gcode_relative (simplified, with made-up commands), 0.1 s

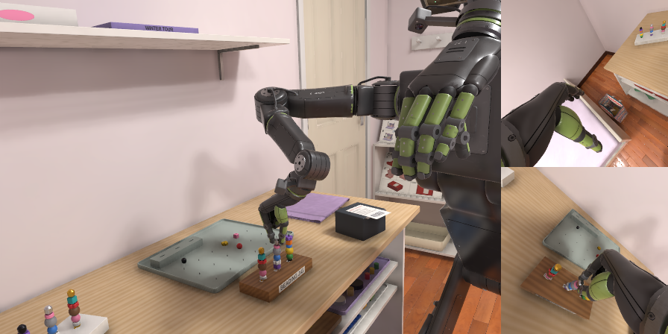R 415 -257 114, 0 0 -100, 33 -94 0, 2, tips 10 32 126, 18 54 126, 7 44 71, -10 41 63, -21 41 57. L 509 228 403, 0 0 -100, -100 0 0, 96, tips 15 12 123, 21 -106 124, 4 -106 125, -13 -107 122, -28 -104 102. Base. Camera 933 502 511, -51 -83 -22, -84 53 -7

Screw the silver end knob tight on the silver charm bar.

T1 G91 G1 X0.0 Y0.0 Z0.0 A0.0 B0.0 C0.0 S0.0
